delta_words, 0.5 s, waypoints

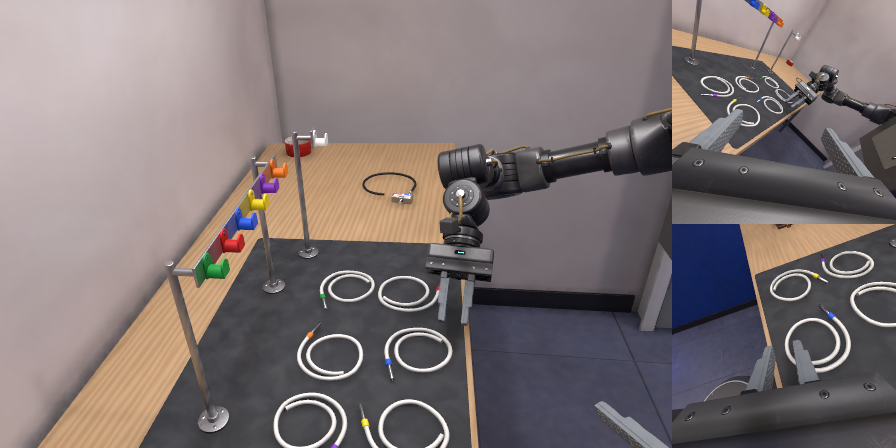R 159 575 657, -23 62 -74, -95 0 30, 26. L 181 440 304, -25 22 94, 88 -34 32, 110. Camera 635, -4 50 86, 100 7 0

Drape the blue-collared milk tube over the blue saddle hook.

R left 8 down 49 near 27 tipaway 0 L right 0
